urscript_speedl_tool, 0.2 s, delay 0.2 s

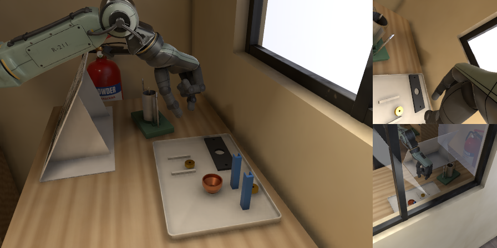R -5 304 630, 25 94 -22, 66 0 75, 14, tips 20 33 148, 21 78 149, 8 52 89, -13 48 79. Camera 1289, 0 49 87, 100 0 0

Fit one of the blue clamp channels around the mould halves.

speedl(in_tool([-0.168, 0.078, 0.112, 0.28, -0.03, 0.79]), a=5)
rq_move(221)
set_thumb([-0.001, -0.051, 0.010])
set_index([-0.006, 0.049, 0.010])
set_middle([0.000, 0.002, 0.022])
set_ring([0.000, -0.006, 0.017])
